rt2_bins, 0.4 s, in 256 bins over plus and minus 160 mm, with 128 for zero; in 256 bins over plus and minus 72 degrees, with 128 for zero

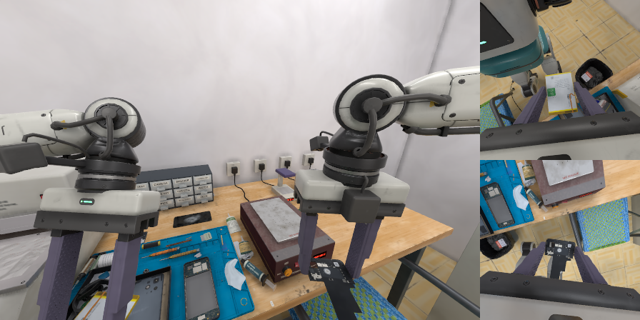R 359 -169 205, 0 0 -100, -15 -99 0, 70. L 290 173 210, -47 7 -88, 15 99 0, 67. Base. Head -4 18. Camera 163 -6 460, 95 -6 -31, -6 -100 0

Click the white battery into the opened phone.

0 128 128 128 128 128 128 122 128 128 128 128 128 128 127 175 131 143 128 128
